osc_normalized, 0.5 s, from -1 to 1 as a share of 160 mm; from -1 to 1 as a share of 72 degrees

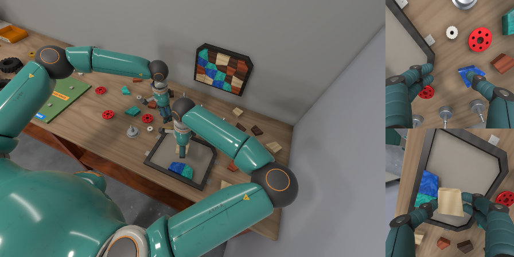R 425 -172 972, 1 0 -100, 91 43 1, 39, tips 0 -28 145, 12 27 146, -12 29 146. L 549 -16 964, 0 -1 -100, 60 80 -1, 58, tips 0 38 146, 12 -37 147, -12 -37 147. Base. Camera 98 -313 1610, 55 18 -81, 41 -91 7

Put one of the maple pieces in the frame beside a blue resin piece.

[-0.298, 0.509, -0.125, 0.001, 0.001, -0.198, 0.62, 0.000, 0.000, 0.000, 0.000, 0.000, 0.000, 0.000, 0.000, 0.000, 0.050, 0.041, 0.002, -0.002, -0.001, 0.025, 0.07, 0.000, 0.000, 0.000, 0.000, 0.000, 0.000, 0.000, 0.000, 0.000, 0.000, 0.000, 0.000]
